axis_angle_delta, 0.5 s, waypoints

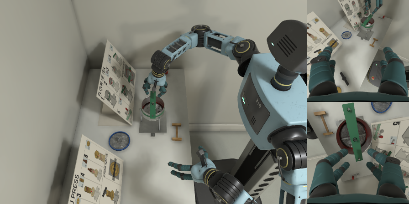R 460 -278 231, 13 -7 -99, 95 -29 14, 43, tips 19 -30 131, 19 30 131, -19 30 131, -19 -29 131. L 385 150 331, 33 -72 -61, -92 -39 -3, 112, tips 19 66 131, 19 -66 131, -19 -66 131, -19 66 131. Base. Camera 551 532 1203, -6 -61 -79, -99 11 -1

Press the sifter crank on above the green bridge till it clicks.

right position: -4.7 -16.6 -6.6; rotation: 0.08 -0.32 -0.95 37.9; gripper: 4.3; thumb: 0.0 0.0 0.0; index: 0.0 0.0 0.0; middle: 0.0 0.0 0.0; ring: 0.0 0.0 0.0
left position: 0.0 -0.1 0.0; rotation: 0.42 0.86 0.29 0.1
base: 0.0 0.0 0.0
